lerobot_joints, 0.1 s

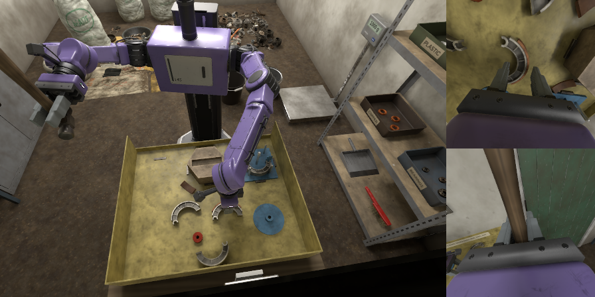R joints 114 58 98 111 -115 -74 -98, 626 -225 380, 99 2 -14, 2 -100 0, 26. L joints 111 15 48 45 101 98 -88, 667 210 47, 0 0 -100, -98 -22 0, 46. Torso joints 648. Base. Camera 921 217 756, -56 -5 -83, -9 100 0
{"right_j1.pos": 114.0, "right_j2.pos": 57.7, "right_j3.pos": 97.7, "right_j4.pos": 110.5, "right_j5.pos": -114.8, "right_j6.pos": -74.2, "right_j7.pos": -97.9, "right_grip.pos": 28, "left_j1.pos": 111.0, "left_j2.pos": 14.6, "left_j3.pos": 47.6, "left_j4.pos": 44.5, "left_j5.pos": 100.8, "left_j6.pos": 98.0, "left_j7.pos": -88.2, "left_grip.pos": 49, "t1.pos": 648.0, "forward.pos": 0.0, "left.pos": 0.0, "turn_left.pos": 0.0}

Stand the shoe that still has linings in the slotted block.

{"right_j1.pos": 114.2, "right_j2.pos": 57.7, "right_j3.pos": 97.8, "right_j4.pos": 110.5, "right_j5.pos": -114.4, "right_j6.pos": -74.5, "right_j7.pos": -97.9, "right_grip.pos": 18, "left_j1.pos": 109.5, "left_j2.pos": 15.5, "left_j3.pos": 48.0, "left_j4.pos": 46.4, "left_j5.pos": 101.0, "left_j6.pos": 94.8, "left_j7.pos": -85.9, "left_grip.pos": 49, "t1.pos": 648.2, "forward.pos": -0.1, "left.pos": 0.0, "turn_left.pos": 0.0}
